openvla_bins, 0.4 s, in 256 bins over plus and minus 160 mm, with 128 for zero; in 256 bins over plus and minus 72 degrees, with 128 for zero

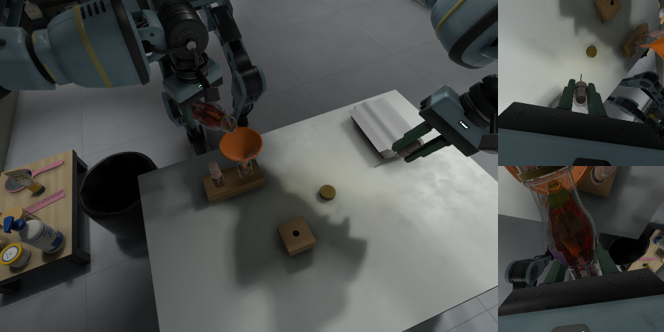R -111 -118 612, -1 51 86, -71 60 -37, 51. L 304 -30 513, -43 46 77, -76 -65 -4, 23. Base. Camera 565, -8 -57 -82

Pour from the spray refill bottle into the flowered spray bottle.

128 129 129 126 130 127 112 128 128 128 128 128 128 30 128 128 128
